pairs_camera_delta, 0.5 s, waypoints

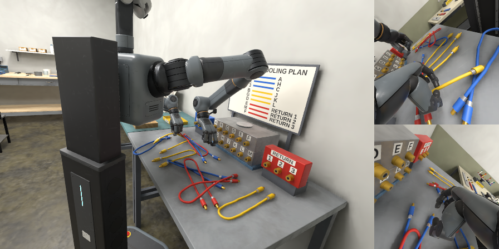R 108 103 937, -8 95 29, 34 30 -89, 12, tips 17 27 107, 26 67 109, 6 44 75, -13 41 67. L -78 66 1148, -7 95 31, -48 -30 82, 0, tips 18 -34 108, 24 -53 110, 6 -45 63, -14 -43 56. Base. Camera 1279, 8 -95 -30

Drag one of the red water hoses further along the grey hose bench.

R: position x=+3 y=+10 z=+17 rotation rx=+0.8 ry=-3.9 rz=-1.7 grip=-1 thumb thumb_x=+0 thumb_y=+0 thumb_z=+0 index index_x=+0 index_y=-1 index_z=-1 middle middle_x=+0 middle_y=+0 middle_z=-1 ring ring_x=+0 ring_y=+0 ring_z=+0 | L: position x=+0 y=-1 z=+0 thumb thumb_x=+3 thumb_y=-21 thumb_z=-12 index index_x=-1 index_y=+21 index_z=-16 middle middle_x=+0 middle_y=+0 middle_z=+1 ring ring_x=+0 ring_y=+1 ring_z=+1 | base forward=+0 left=+0 turn_left=+0.0
